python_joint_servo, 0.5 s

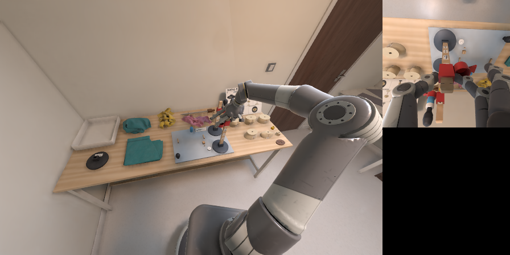R joints 43 42 57 93 -53 60 -102, 699 -1 327, 23 12 -97, -32 95 4, 29, tips 0 -27 174, 30 96 176, 0 25 176, -30 108 170. Torso joints 840. Camera 20 167 931, 69 9 -72, 13 -99 0
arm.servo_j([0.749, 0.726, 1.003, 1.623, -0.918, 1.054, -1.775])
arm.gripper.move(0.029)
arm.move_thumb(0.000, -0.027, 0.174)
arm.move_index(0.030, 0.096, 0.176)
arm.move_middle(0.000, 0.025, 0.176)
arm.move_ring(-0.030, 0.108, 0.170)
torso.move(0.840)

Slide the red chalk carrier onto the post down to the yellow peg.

arm.servo_j([0.735, 0.779, 0.975, 1.656, -0.960, 0.975, -1.710])
arm.gripper.move(0.014)
arm.move_thumb(0.000, 0.002, 0.162)
arm.move_middle(0.000, -0.019, 0.153)
